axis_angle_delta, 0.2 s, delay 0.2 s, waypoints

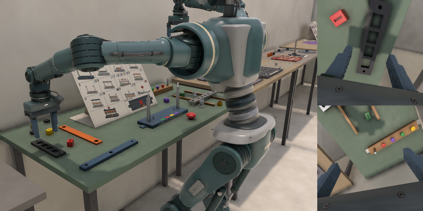R 500 -349 324, 0 1 -100, 31 95 1, 110. L 455 515 72, 0 0 -100, 0 100 0, 60. Base. Camera -470 994 502, 60 -73 -33, -77 -64 0

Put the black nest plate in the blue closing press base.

right position: 0.0 0.0 0.0
left position: 0.1 0.0 -1.2; rotation: 0.42 -0.34 -0.84 0.2; gripper: 6.1
base: -0.1 0.0 0.0
